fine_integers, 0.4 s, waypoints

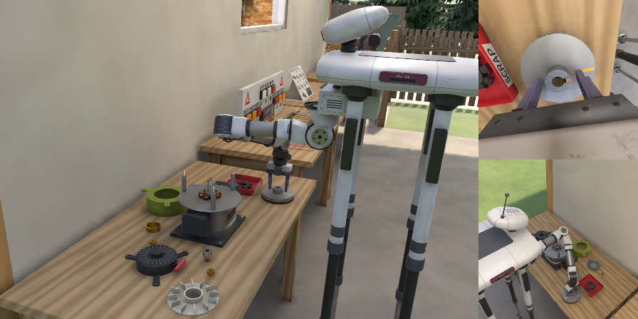R 449 -257 52, 0 0 -100, -100 -2 0, 66. Base. Camera -17 1576 850, 32 -89 -33, -94 -35 3
44934,-25735,5194,-22385,22016,-33,6648,0,0,0

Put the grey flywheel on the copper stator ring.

44968,-25766,4455,-22389,22016,-60,6648,2,1,0
